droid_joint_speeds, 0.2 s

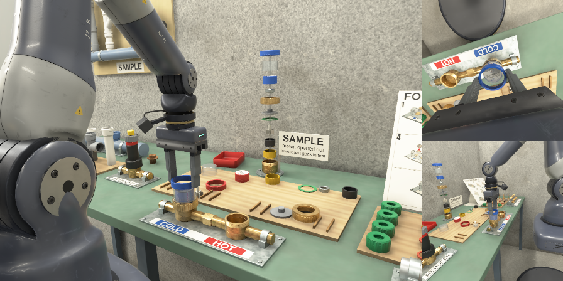R joints -10 22 109 0 49 11, 397 63 101, -1 0 -100, 1 100 0, 59. Torso joints 466. Base. Camera -89 -372 340, 79 57 -23, 58 -81 -4

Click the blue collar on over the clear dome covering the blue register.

[0.00, 0.07, 0.03, 0.00, -0.09, 0.00, 0.54, 0.000, 0.000, 0.000, 0.00]
